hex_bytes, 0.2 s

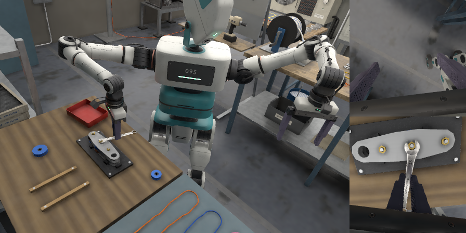R -181 776 841, 0 100 0, -47 0 88, 13. L 518 604 703, 0 100 0, -99 0 11, 128. Base. Camera 845, 6 61 79, 100 -9 0

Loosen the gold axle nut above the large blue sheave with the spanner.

81187E8048027FE638FFF800800800800800800000800800800
